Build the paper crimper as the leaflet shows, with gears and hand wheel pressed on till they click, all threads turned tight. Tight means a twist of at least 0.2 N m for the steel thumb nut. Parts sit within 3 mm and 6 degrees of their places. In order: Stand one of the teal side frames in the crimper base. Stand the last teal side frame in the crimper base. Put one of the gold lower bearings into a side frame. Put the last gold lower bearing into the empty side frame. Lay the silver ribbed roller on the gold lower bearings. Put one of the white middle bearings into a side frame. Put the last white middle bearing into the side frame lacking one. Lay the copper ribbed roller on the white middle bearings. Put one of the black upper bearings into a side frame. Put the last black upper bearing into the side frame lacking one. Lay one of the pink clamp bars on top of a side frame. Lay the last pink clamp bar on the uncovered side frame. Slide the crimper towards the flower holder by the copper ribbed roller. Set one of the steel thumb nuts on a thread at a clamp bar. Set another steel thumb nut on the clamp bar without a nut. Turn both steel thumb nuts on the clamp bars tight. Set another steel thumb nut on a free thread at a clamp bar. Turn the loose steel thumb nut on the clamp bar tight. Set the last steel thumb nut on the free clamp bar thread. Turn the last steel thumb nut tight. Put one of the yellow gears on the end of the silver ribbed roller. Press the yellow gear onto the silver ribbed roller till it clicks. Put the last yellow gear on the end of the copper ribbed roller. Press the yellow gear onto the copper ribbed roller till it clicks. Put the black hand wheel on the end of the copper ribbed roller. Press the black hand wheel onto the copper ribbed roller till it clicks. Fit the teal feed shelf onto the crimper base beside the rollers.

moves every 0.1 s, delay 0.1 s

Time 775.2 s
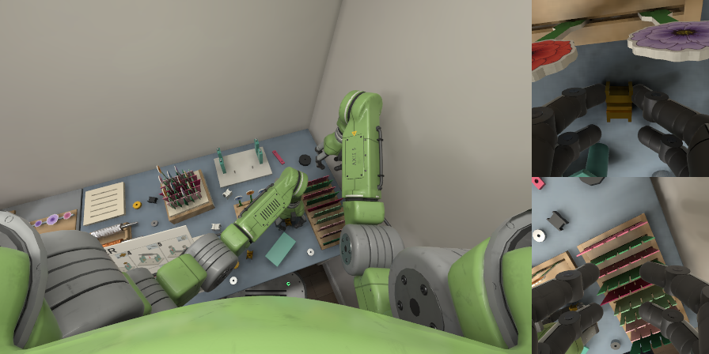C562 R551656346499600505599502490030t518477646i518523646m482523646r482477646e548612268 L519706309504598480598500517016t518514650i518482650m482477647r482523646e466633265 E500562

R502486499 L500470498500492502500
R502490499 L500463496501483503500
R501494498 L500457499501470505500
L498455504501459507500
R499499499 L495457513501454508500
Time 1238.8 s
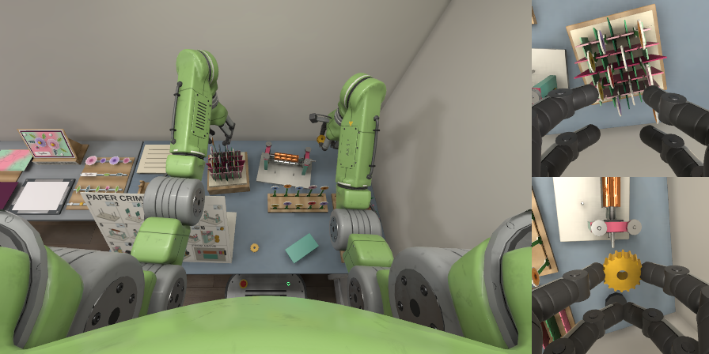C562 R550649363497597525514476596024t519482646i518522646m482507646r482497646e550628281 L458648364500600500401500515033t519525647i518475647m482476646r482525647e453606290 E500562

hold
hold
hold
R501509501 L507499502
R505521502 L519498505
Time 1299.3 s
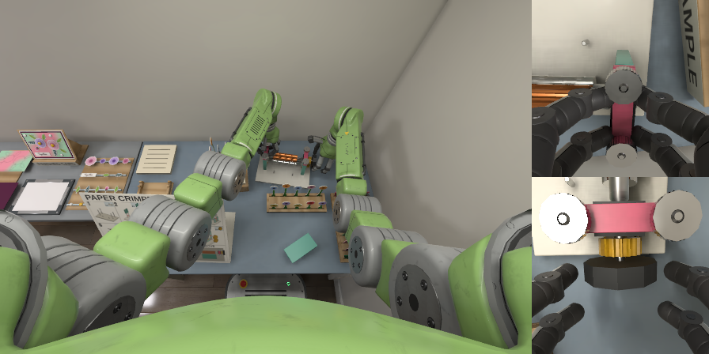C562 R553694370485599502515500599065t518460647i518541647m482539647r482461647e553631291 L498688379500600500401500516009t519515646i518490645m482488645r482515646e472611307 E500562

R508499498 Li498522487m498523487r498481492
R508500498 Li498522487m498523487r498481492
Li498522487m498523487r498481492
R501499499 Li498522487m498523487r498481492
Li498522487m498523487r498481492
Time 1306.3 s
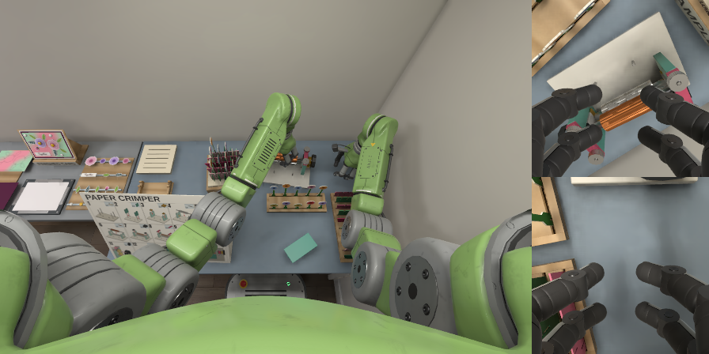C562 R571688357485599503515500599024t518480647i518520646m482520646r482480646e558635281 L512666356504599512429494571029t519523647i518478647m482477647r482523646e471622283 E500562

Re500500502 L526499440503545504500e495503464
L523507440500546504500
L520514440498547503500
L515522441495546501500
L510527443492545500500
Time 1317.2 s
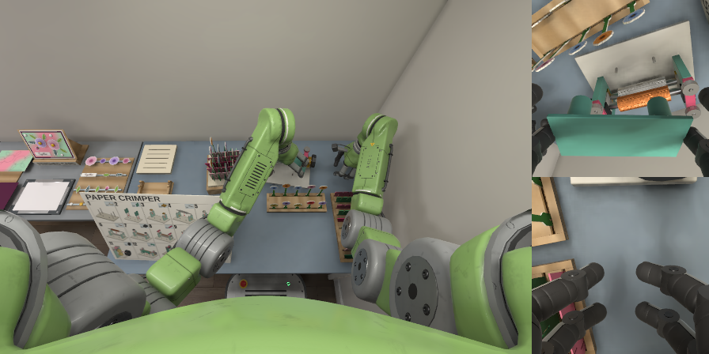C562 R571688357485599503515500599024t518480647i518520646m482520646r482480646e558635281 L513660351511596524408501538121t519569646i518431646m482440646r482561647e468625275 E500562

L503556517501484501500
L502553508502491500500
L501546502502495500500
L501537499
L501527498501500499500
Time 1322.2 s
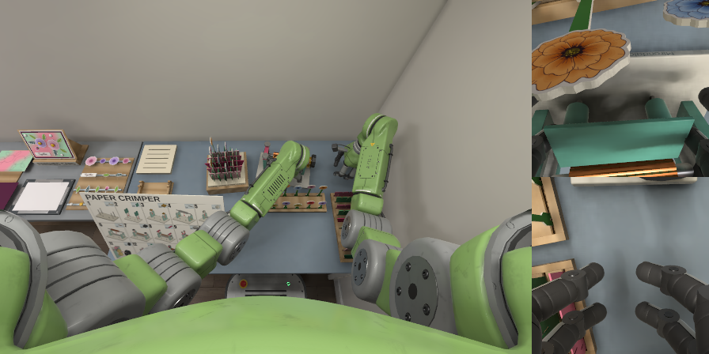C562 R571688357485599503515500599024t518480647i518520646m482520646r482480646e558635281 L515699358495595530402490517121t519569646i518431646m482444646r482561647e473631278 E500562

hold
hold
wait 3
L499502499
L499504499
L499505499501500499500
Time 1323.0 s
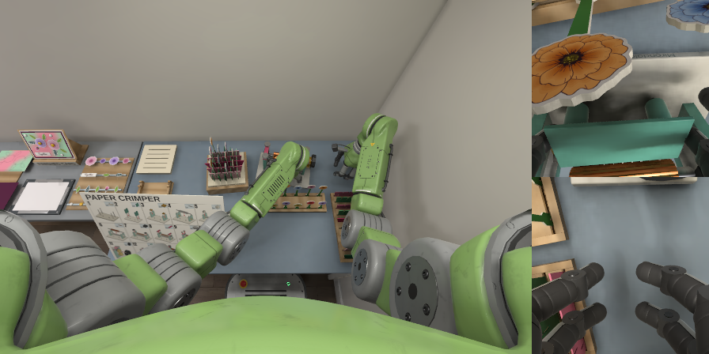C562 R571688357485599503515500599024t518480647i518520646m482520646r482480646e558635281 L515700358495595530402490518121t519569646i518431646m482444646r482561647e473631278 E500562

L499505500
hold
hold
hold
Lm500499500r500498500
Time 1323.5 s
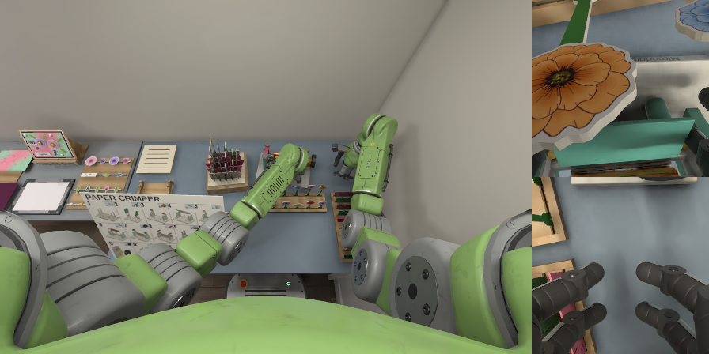C562 R571688357485599503515500599024t518480647i518520646m482520646r482480646e558635281 L515701359496595531402490517121t519569646i518431646m482444646r482561647e472632278 E500562

Lm500500501r500500501
Lt500501500i500499500m500499500r500501500
Lt500502500i500498500r500501500
L499500499t500503500i500497500m500499500r500502500
Lt500503500i500497500m500498500r500503500
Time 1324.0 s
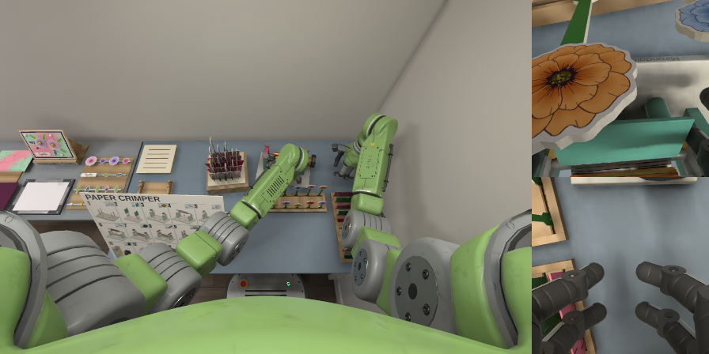C562 R571688357485599503515500599024t518480647i518520646m482520646r482480646e558635281 L515701359496595531402490517125t519571646i518429646m482441646r482564647e472632278 E500562

Lt500503500i500497500m500496500r500504500
Lt499500500i500500501m500494500r500504500
Lt500498500i500503500m500491500r500503500
Lr500502500
Lt500498500i500502500
hold
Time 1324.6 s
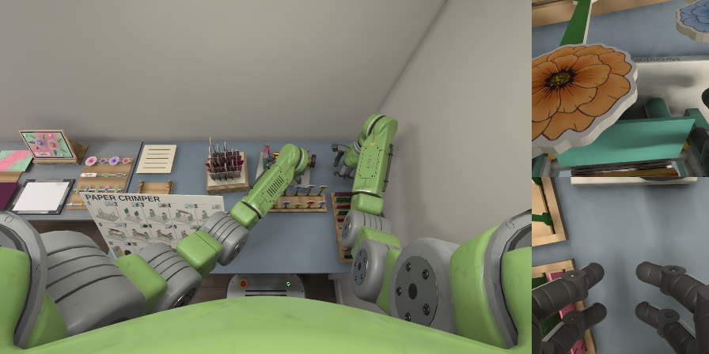C562 R571688357485599503515500599024t518480647i518520646m482520646r482480646e558635281 L515701359496595531402490517125t519571646i518430646m482432646r482569647e472632278 E500562

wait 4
L499494499
L499485499
L499475499
L500468499
L498461498
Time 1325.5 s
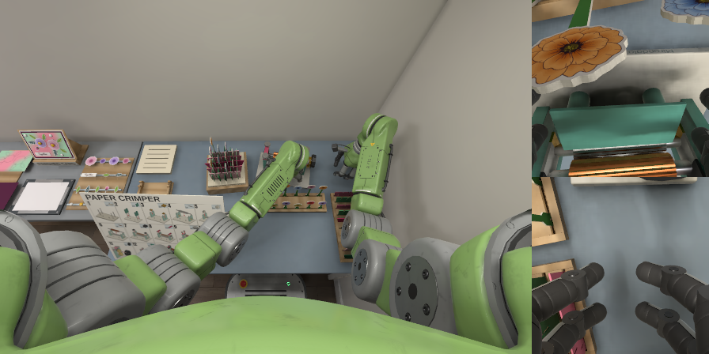C562 R571688357485599503515500599024t518480647i518520646m482520646r482480646e558635281 L515696359496595531402490518124t519570646i518430646m482430646r482570647e472631277 E500562

L495452498
L489450497499500500500
L483455495
L476467492499500500500
L472481490
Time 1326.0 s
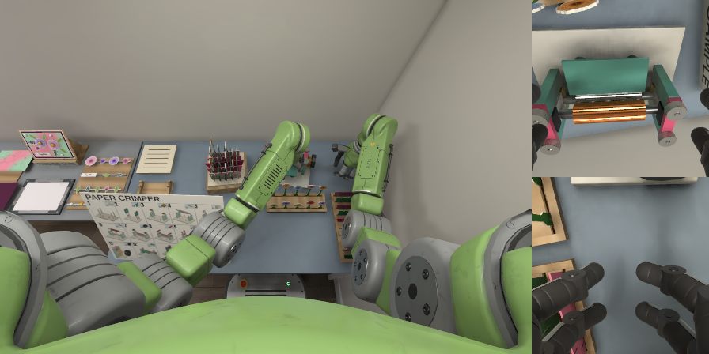C562 R571688357485599503515500599024t518480647i518520646m482520646r482480646e558635281 L512673358497595530402491518124t519570646i518430646m482430646r482570647e470628276 E500562

L473493491
L480500493500499501500
L488503495
hold
L498500499
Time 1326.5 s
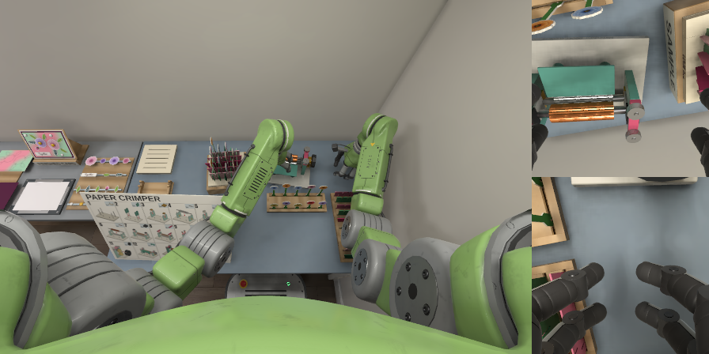C562 R571688357485599503515500599024t518480647i518520646m482520646r482480646e558635282 L501669354496595530402491517124t519570646i518430646m482430646r482570647e465629271 E500562

hold
hold
hold
hold
hold
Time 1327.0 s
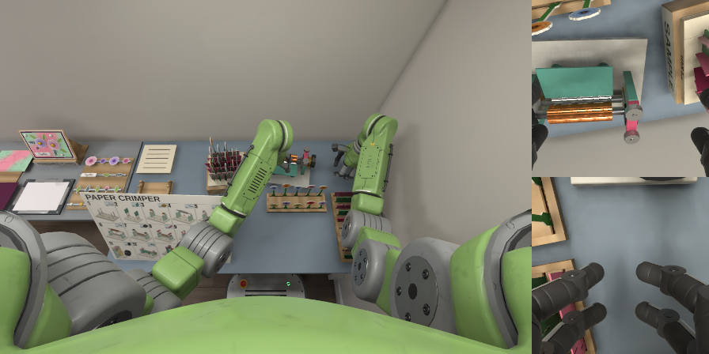C562 R571688357485599503515500599024t518480647i518520646m482520646r482480646e558635282 L500669354496595530402491517124t519570646i518430646m482430646r482570647e464629271 E500562

hold
hold
hold
hold
hold
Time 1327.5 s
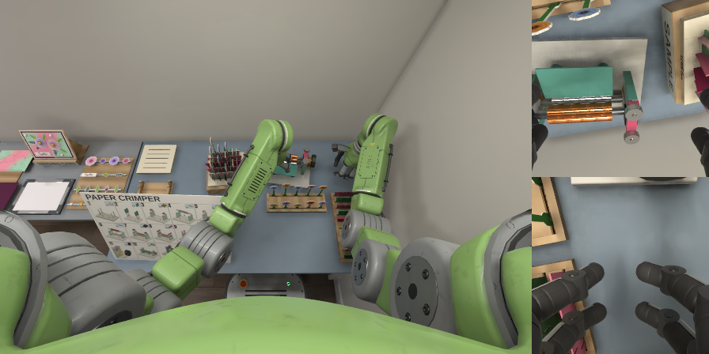C562 R571688357485599503515500599024t518480647i518520646m482520646r482480646e558635282 L500669354496595530402491517124t519570646i518430646m482430646r482570647e464629271 E500562

done
